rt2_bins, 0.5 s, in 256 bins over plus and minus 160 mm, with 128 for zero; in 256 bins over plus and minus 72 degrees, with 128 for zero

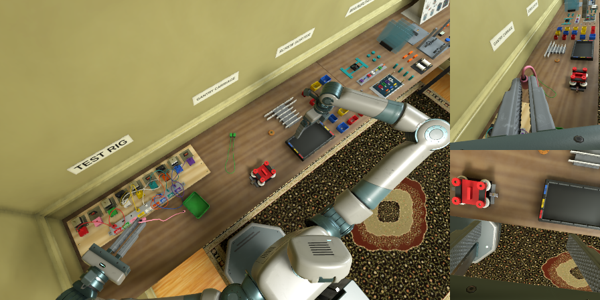R 438 -459 403, 0 0 -100, 0 -100 0, 128. L 469 356 565, 41 -84 -36, -90 -42 -6, 11. Base. Camera 242 174 1353, 32 -24 -92, -59 -81 0

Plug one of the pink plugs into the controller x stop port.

0 128 128 128 128 128 128 0 117 185 76 134 133 130 255 128 128 128
